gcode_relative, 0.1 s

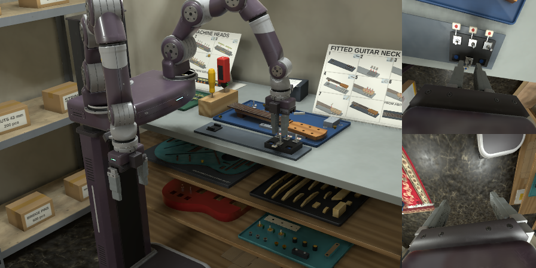R 301 -338 86, 0 0 -100, 0 100 0, 94. L 449 248 82, 0 -1 -100, 100 -5 1, 26. Base. Camera 1250 -1195 767, -58 72 -39, 79 61 -5

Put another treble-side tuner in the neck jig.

T1 G91 G1 X0.4 Y-0.2 Z-0.2
T2 G91 G1 X-5.7 Y10.5 Z6.1 A0.0 B0.0 C0.3 S26.2
